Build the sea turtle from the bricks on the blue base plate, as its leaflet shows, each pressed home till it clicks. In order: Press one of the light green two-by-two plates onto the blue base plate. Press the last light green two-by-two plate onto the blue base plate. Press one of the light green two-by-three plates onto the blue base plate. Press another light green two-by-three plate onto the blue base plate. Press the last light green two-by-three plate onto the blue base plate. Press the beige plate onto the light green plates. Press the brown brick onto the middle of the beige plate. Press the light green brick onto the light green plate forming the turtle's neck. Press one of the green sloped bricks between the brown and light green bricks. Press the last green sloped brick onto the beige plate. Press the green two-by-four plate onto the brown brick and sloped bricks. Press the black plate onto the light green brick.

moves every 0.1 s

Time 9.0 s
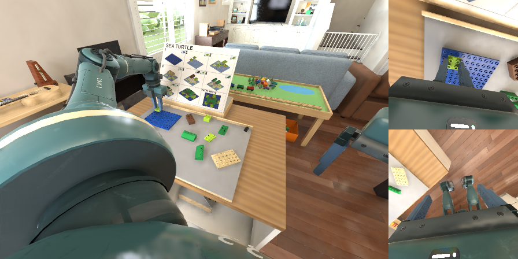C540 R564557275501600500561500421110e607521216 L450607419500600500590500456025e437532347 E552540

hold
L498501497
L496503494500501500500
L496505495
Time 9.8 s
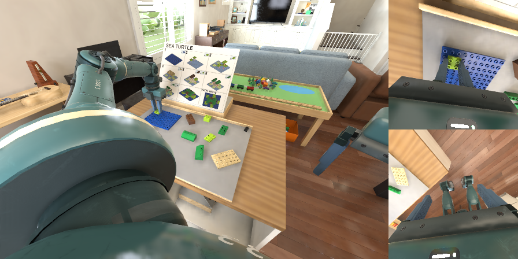C540 R564557275501600500561500421110e607521216 L449610417500600500590500456025e436533347 E552540

L500501500
hold
hold
L500506500
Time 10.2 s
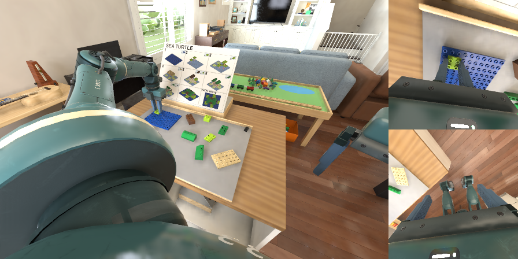C540 R564557275501600500561500421110e607521216 L449610418500600500590500456025e436533347 E552540

L500512500
L500516500
L500518500
L500519500
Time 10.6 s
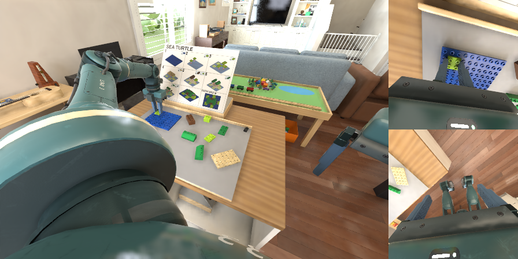C540 R564557275500600500561500421110e607521218 L449611419499600501589501455025e438534349 E552540

L500518499
L500510499
L500501499
L500500499
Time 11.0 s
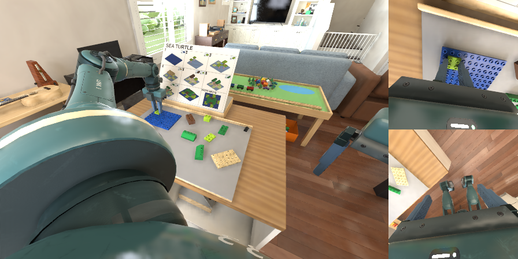C540 R564557275500600500561499421110e607521216 L449610417499600500589501455025e436533347 E552540

L500499499
hold
hold
hold
hold
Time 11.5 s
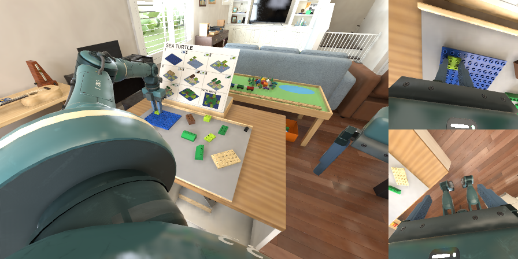C540 R564557275501600500561499421110e607521216 L449610417500600500590500455025e436533347 E552540

L500500500500500500510
L500500500500500500507
hold
hold
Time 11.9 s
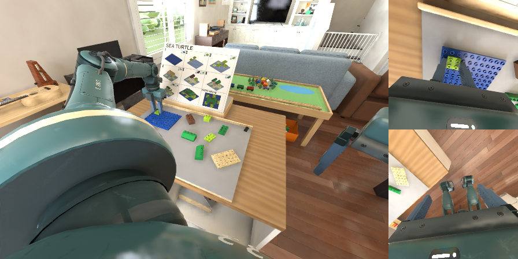C540 R564557275501600500561499421110e607521216 L449610417500600500590500455032e436533347 E552540

L498495498500502500500
L495487496500504500500
L488486490500508500500
L482492482500513500500
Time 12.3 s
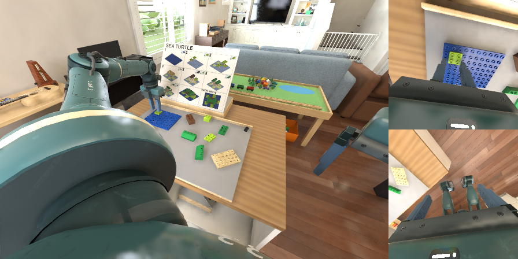C540 R564557275500600500561500421110e607521216 L447606415500600500587500450032e430535344 E552540

L479497478501515500500e464560475
L476499477501517500500e475561475
L466500471501521501500e477548470
L463501467500524500500e478535469
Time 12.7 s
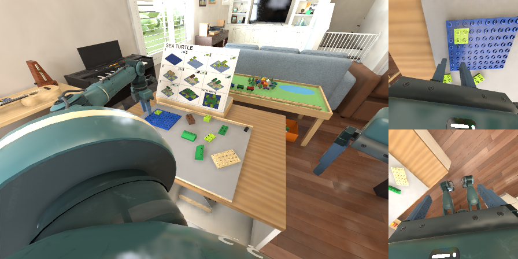C540 R564557275500600500561500421110e607521216 L437605405501600501571500430032e418558333 E552540

L466502471500522501500e481522472
L477503480500518501500
L489503490500511501500
hold
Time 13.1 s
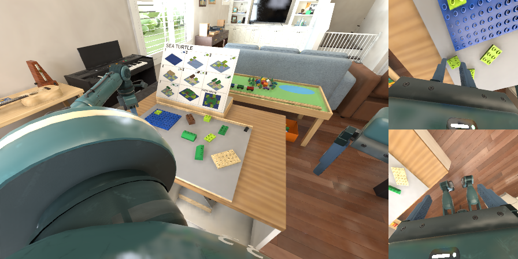C540 R564557275500600500561500421110e607521216 L427606396500600500551500414032e412565324 E552540

L499500500
hold
L499500499500499500497
L499498497500497500500
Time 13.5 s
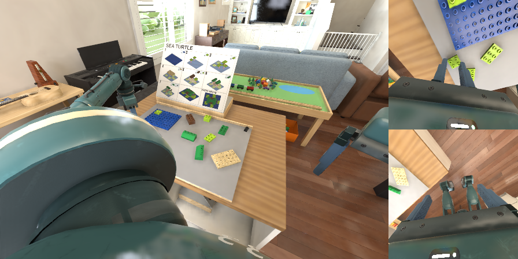C540 R564557275501600500561499421110e607521216 L426606396500600500551500414029e412565324 E552540

L498497495500491500500
L498498495499481500500
L498500497499472500500
L499501498499467500500
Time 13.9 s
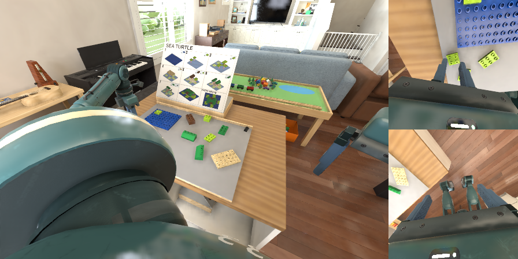C540 R564557275501600500561499421110e607521216 L425606394500600500575500434029e412567323 E552540

L499502499500465500500
L500502499500469499500
L500502499500475499500e498499499
L500501500499486500500
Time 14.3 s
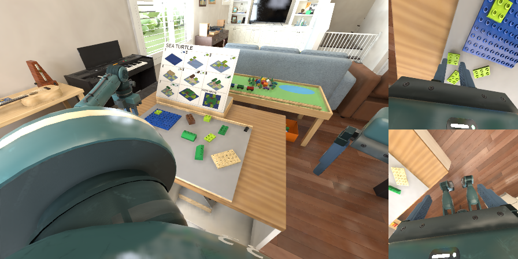C540 R564557275501600500561499421110e607521216 L425606394500600500595500470029e412569322 E552540

L500500500
hold
hold
L500508500500500500500
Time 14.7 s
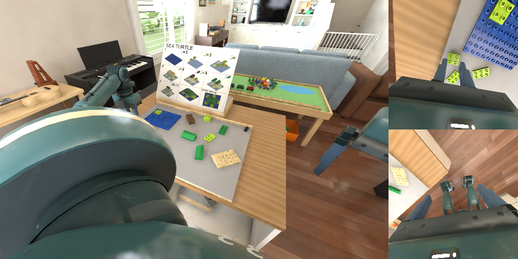C540 R564557275501600500561500421110e607521216 L425607394500600500596500471029e412568322 E552540

L500516500500499500500
L500517500
L500512500
L500507500
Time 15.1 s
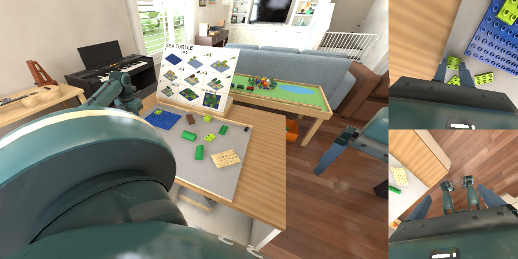C540 R564557275501600500561500421110e607521216 L425612394500600500596500472029e412570321 E552540

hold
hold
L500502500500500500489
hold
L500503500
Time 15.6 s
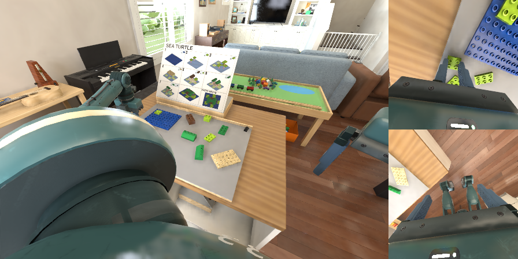C540 R564557275500600500561500421110e607521217 L425612394499600500596501472025e412570322 E552540

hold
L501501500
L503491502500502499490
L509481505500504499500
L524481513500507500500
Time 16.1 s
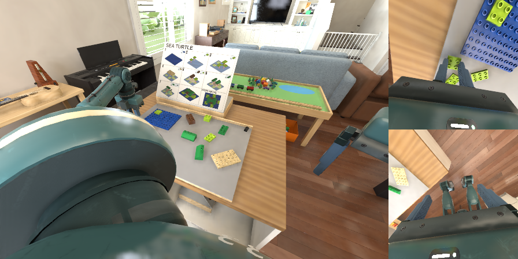C540 R564557275501600500561499421110e607521216 L428607395500600500595500468025e413569323 E552540

L537490520500510500500
L536498520500510500500
L527502515500508500500e509481516
L515503508500505500500e505487509
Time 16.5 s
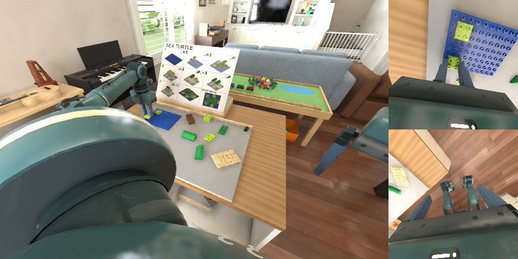C540 R564557275501600500561499421110e607521216 L442607403499600500590500456025e418561332 E552540

Le502496503
hold
hold
L501503500
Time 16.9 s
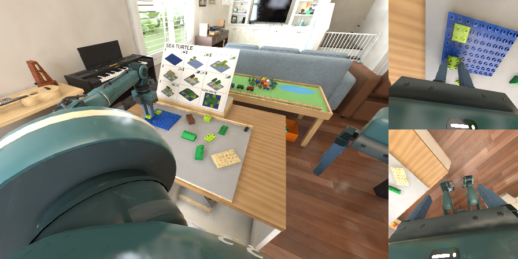C540 R564557275501600500561499421110e607521216 L442607403500600500590500456025e418560333 E552540

L502507499
L501509499
L500507500
hold
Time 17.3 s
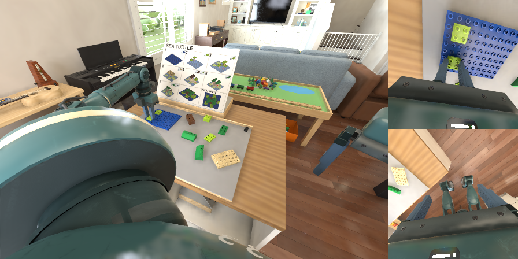C540 R564557275500600500561500421110e607521216 L443610403499600500590500456025e418560333 E552540

hold
hold
L499502500
L499502500
L499506500
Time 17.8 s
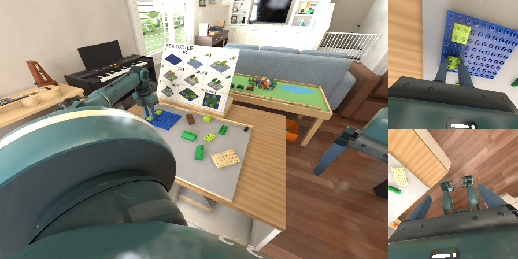C540 R564557275500600500561500421110e607521216 L442610403500600500590500456025e418560333 E552540

L499510500
L499515500500500500500
L499518500
L499518499
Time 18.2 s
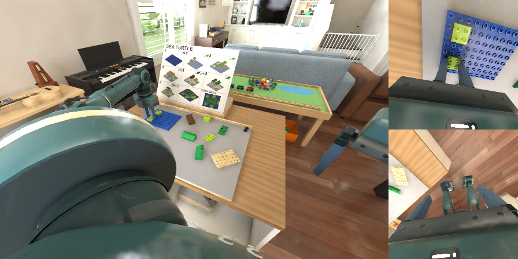C540 R564557275500600500561500421110e607521217 L442611404499600501589501455025e418561334 E552540

L499517499
L498509499
L498501499
L499499499
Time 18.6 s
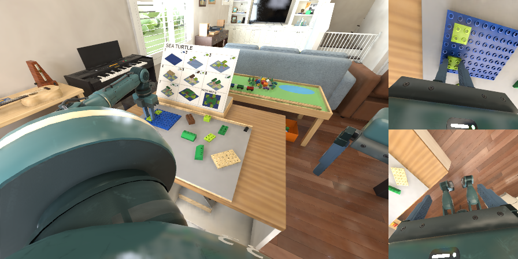C540 R564557275500600500561499421110e607521216 L442611403500600500590501455025e418561332 E552540

hold
L500499500
hold
L500499500500500500520
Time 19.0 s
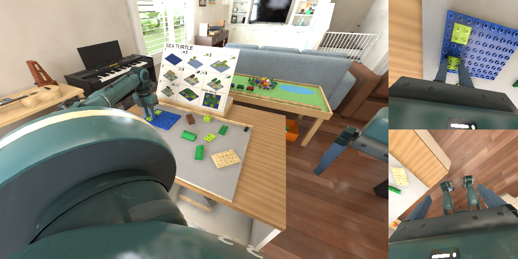C540 R564557275501600500561499421110e607521216 L442611403500600500590500456025e418561332 E552540

L500499500
hold
hold
L500499500
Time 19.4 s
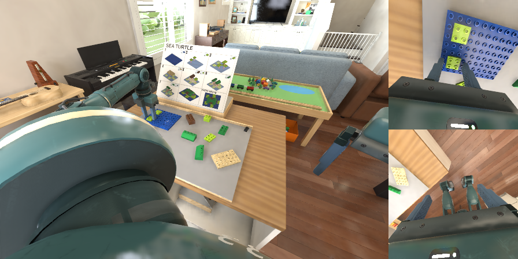C540 R564557275501600500561499421110e607521216 L442611403500600500590500456045e418561332 E552540

L500493497500497500500
L501488493500493500500
L504489481500484500500e492511488
L507492469500474500500e489518481
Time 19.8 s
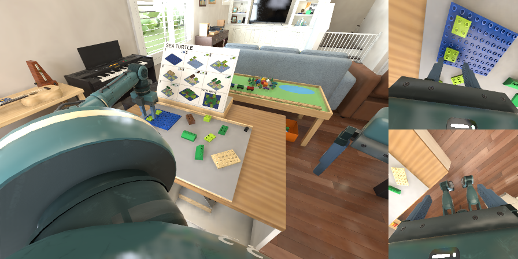C540 R564557275500600500561499421110e607521216 L443606397500600500596500471045e417563330 E552540

L508497462499467500500e486516477
L508500463499465499500e484507477
L506503469499468500500e487505481
L505504478499475500500e492504487
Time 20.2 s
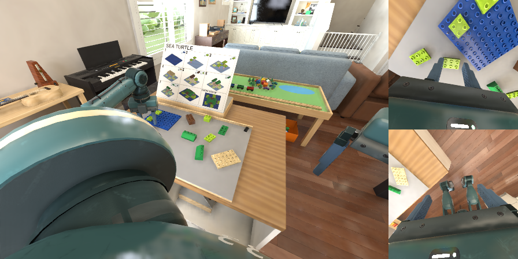C540 R564557275501600500561499421110e607521216 L446606383499600501598500518045e411568321 E552540

L503503489499486499500e496501494
L501501497499495499500e499499499
hold
hold
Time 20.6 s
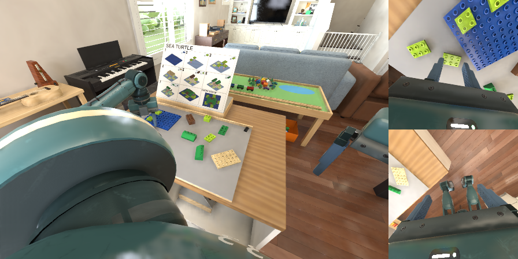C540 R564557275501600500561499421110e607521216 L447607382500600500596500526045e409568319 E552540

L499507498500501500500
L497513496500502500500
L497514496500502500500
L499512499
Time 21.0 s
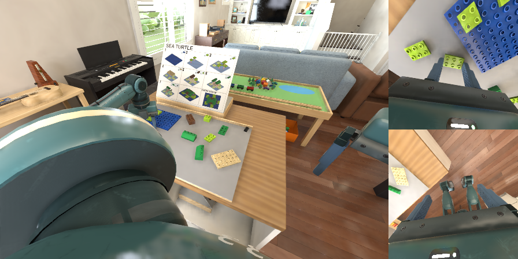C540 R564557275501600500561499421110e607521216 L446612380500600500597500524045e409570317 E552540

hold
L500502500
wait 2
L500501500500500500489
hold
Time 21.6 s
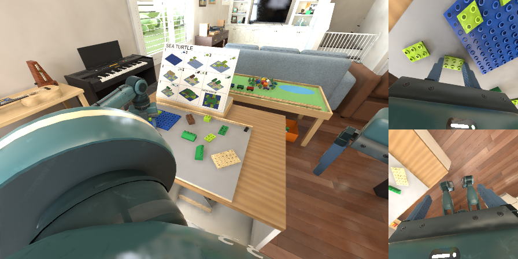C540 R564557275500600500561500421110e607521216 L446612381500600500597500524042e409570317 E552540

hold
hold
L501497501500497500500
L501489502500492500490
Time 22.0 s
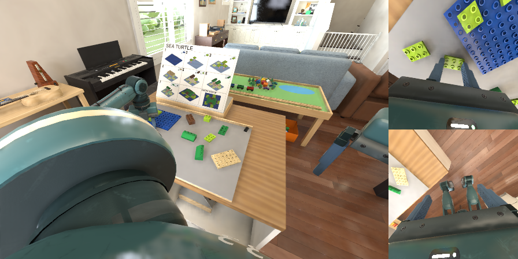C540 R564557275501600500561500421110e607521216 L446612381500600500597500526041e409570317 E552540

L505484507500484500500
L512486516499473500500
L517492522499464500500
L518497524499461500500e513485524
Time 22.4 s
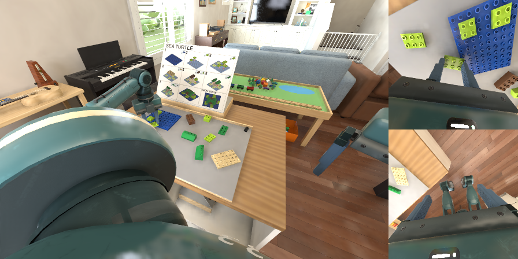C540 R564557275501600500561499421110e607521216 L450607387500600500581500559041e413567324 E552540

L515501521500463500500e511485520
L512503517500467500500e509489514
L507503510500477499500e506495508
L503501504
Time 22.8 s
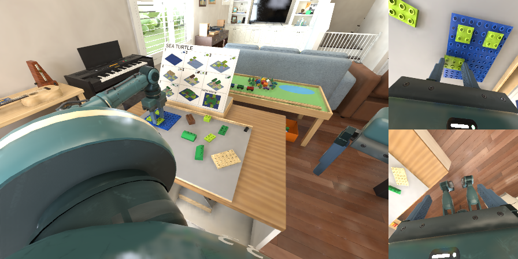C540 R564557275501600500561500421110e607521216 L455608394500600499546501589041e417562330 E552540

L501501501501497500500
hold
L500500500500500500500
L499501500
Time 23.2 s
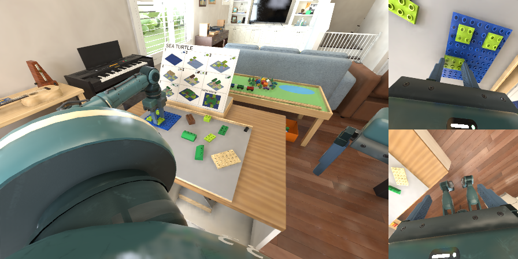C540 R564557275501600500561499421110e607521216 L456608394500600500544500590041e417562330 E552540

L499504501
L500506501
L500507501
L500505501
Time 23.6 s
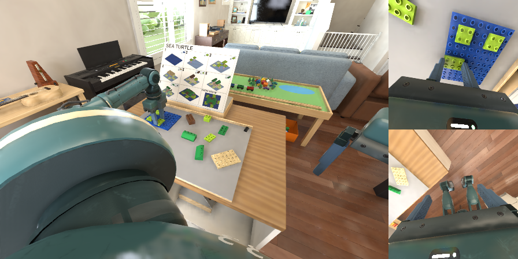C540 R564557275500600500561500421110e607521216 L456610394500600500544500590041e417563330 E552540

hold
L500502500
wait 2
L500506500
L500511500
L500516500
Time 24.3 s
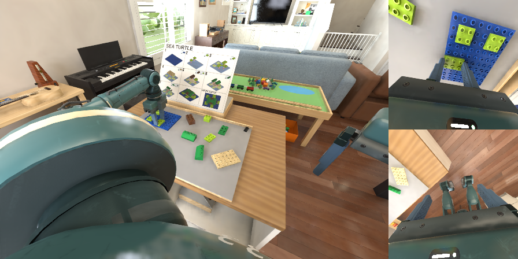C540 R564557275501600500561500421110e607521217 L456611395500600501544500590041e417563331 E552540

L500519500
L500519500
L500518500
L500509500
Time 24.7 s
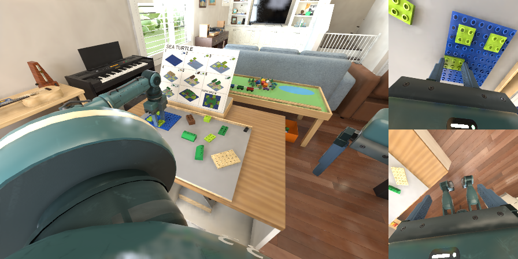C540 R564558275500600500561500421110e607521217 L456611395499600500544500590041e417563332 E552540

L500501500
L500499500
hold
hold
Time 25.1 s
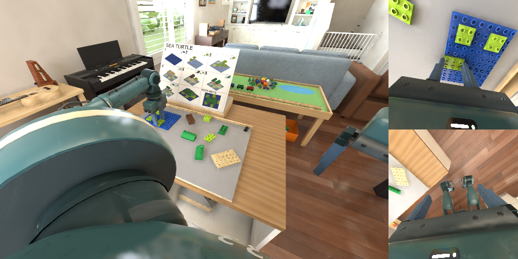C540 R564557275501600500561499421110e607521216 L456611394500600500544500590041e417563330 E552540

hold
L500500500500500500510
L500500500500500500507
hold
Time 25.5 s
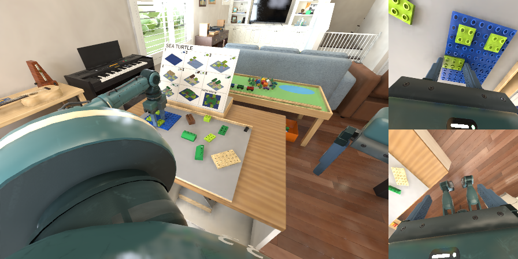C540 R564557275501600500561500421110e607521216 L456611394500600500544500590048e417563330 E552540

hold
L499498499
L495492497500501500500
L489486494500503500500
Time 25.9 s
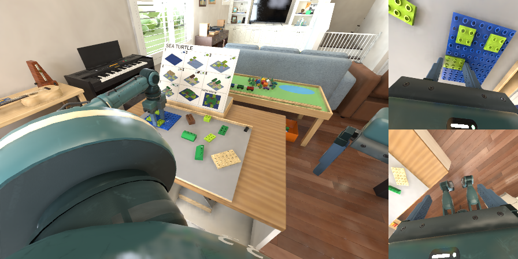C540 R564557275501600500561499421110e607521216 L455609394500600500545500590048e417564330 E552540

L473488487500507500500
L457494478500510500500e480513471
L449500474500511500500e475509464
L449500474500512501500e478508464
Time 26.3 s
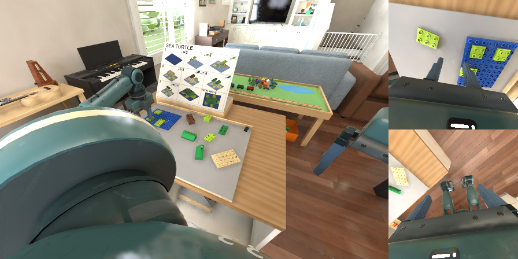C540 R564557275500600500561500421110e607521216 L439606386501600500555500583048e410568319 E552540

L459502480500511501500e485508470
L471504486500509501500e491505479
L485503493500505500500
L495501497500502500500
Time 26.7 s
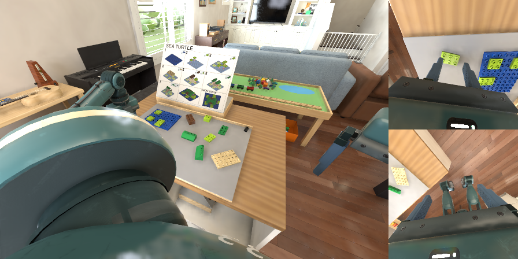C540 R564557275501600500561500421110e607521216 L426607379500600500566500575048e405571310 E552540

hold
hold
L499508497500501500497
L497514495
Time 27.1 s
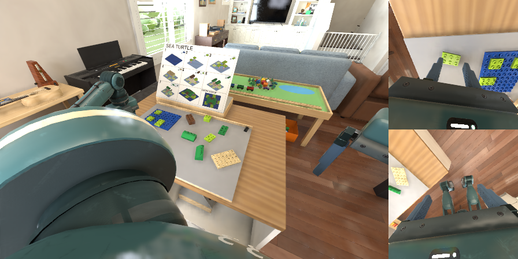C540 R564557275500600500561500421110e607521216 L426608379500600500566500575047e405571309 E552540

L497515496
L499511499
L500506500
hold
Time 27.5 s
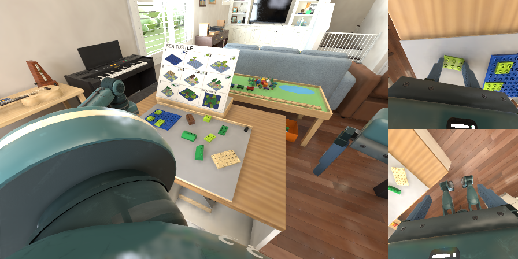C540 R564557275500600500561500421110e607521216 L425612378500600500567500574045e405573307 E552540

hold
L500502500500500500489
hold
hold
hold
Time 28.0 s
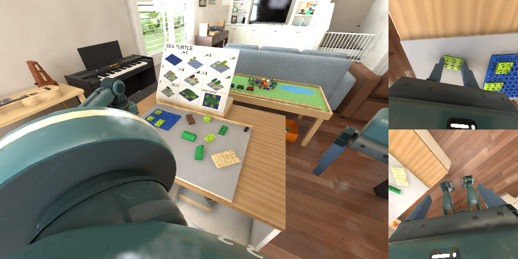C540 R564558275500600500561500421110e607521216 L425612378500600500567500574041e405573307 E552540

L501497501
L503488502500499500500
L511483510500497500490
L524485521500495500500
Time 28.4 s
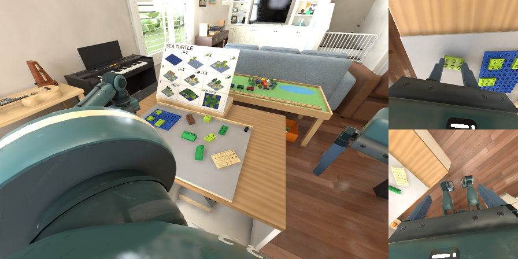C540 R564557275501600500561500421110e607521216 L428608381500600500564500576041e406572310 E552540

L535492530499494500500e514482537
L542496537500493500500e518477541
L545499539500492500500e522471543
L546500540500492499500e526462543
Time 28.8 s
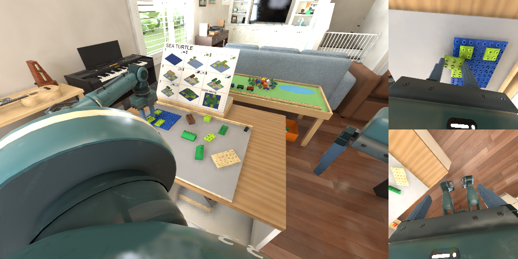C540 R564557275501600500561499421110e607521216 L446606396499600499556501583041e413562327 E552540

L544500538500492499500e528451539
L540500535500492499500
L532501529500492499500
L523503523501493500500
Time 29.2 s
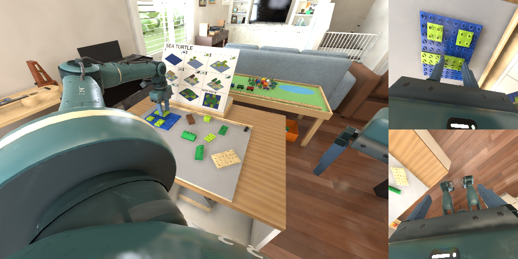C540 R564557275501600500561499421110e607521216 L461606410500600499547501588041e428537343 E552540

L516505515501496500500
L508505507501498499500
hold
hold
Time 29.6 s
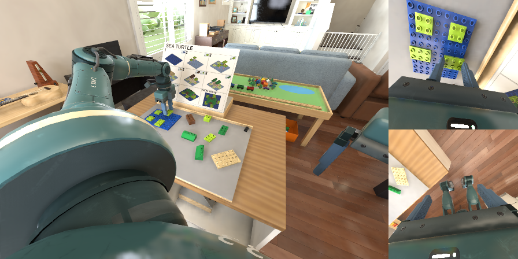C540 R564557275501600500561499421110e607521216 L464608412500600500544500590041e435531346 E552540

hold
L500502500
L500504500500501500500
L500506500
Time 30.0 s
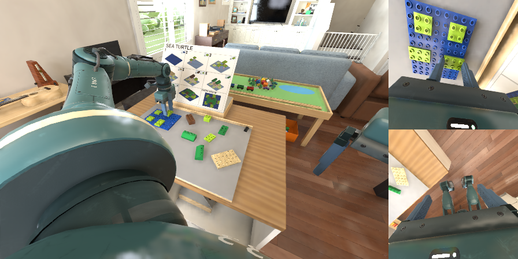C540 R564557275501600500561500421110e607521216 L464609412500600500545499589041e435531346 E552540

L500506500
L500504500
hold
hold
L500506500
